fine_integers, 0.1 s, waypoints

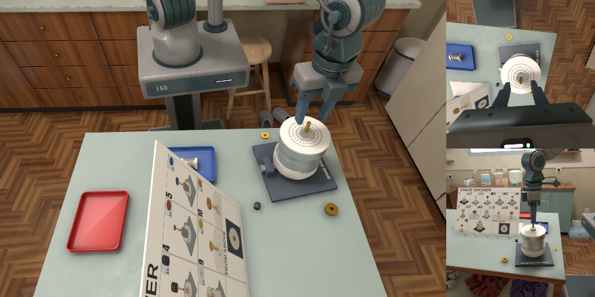R 523 243 199, 1 0 -100, -3 100 0, 43. Base. Camera 892 -24 627, -59 13 -80, 20 98 1
52346,24270,19897,-393,31340,-57,4312,0,0,0

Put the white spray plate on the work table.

52350,24285,18585,-416,31287,-36,4312,2,1,-2
